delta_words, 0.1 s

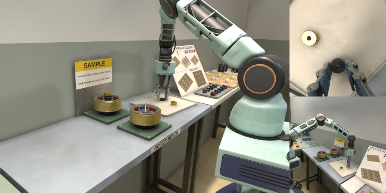R 107 329 1096, 0 100 0, -98 0 -20, 31. Base. Camera 358, 1 29 96, 100 -4 0

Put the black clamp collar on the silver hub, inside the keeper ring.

R left 2 up 15 near 7 close 11 B500500500
